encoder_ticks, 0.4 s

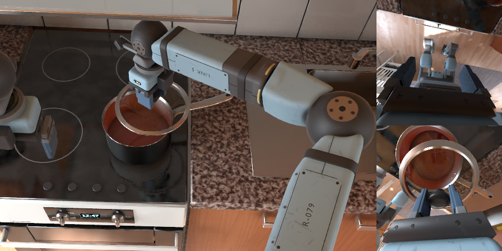R joints 106 26 -109 85 -74 81 -2, 666 -140 183, 0 0 -100, 83 -55 0, 40. L joints 108 28 -83 116 112 -97 90, 428 68 319, 0 0 -100, 0 -100 0, 94. Torso joints 285. Camera 33 -193 928, 59 -3 -81, 1 -100 5
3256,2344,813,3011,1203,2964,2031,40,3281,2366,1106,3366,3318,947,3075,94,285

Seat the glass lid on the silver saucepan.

3219,2297,809,2991,1181,2933,2060,30,3282,2367,1106,3368,3319,947,3076,94,285
